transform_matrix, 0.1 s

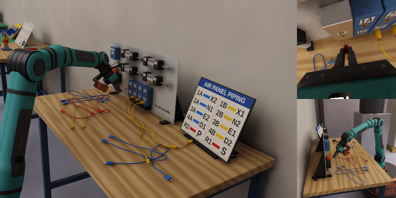R 695 562 90, 53 12 -84, 21 -98 0, 12. Base. Camera 193 -1059 617, 38 87 -32, 92 -38 5
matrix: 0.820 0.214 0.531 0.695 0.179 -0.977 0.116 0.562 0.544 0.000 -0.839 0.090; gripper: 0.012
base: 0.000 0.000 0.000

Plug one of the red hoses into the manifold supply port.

matrix: 0.819 0.212 0.533 0.695 0.177 -0.977 0.117 0.562 0.545 -0.002 -0.838 0.090; gripper: 0.000
